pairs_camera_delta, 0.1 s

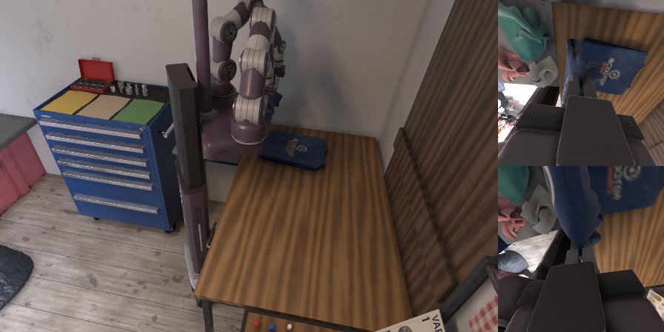R 71 -291 1534, -3 77 64, 96 21 -20, 10. L 135 -420 1695, -3 77 63, 96 21 -20, 10. Base. Camera 1865, 3 -77 -64

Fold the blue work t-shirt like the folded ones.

R: position x=-1 y=+1 z=-2 rotation rx=+0.0 ry=-0.1 rz=-0.1 grip=-4 | L: position x=-1 y=+0 z=-2 rotation rx=+0.0 ry=-0.1 rz=-0.1 grip=-3 | base forward=+0 left=+0 turn_left=+0.0
